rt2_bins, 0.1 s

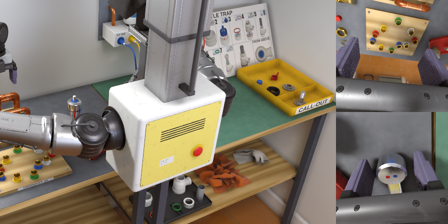R 358 -49 22, 37 0 -93, 0 -100 0, 63. L 430 360 277, 0 0 -100, 0 -100 0, 94. Camera -998 779 1172, 65 -51 -56, -56 -82 11

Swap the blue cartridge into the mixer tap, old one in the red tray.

0 128 128 128 128 128 128 174 128 128 128 128 128 128 0
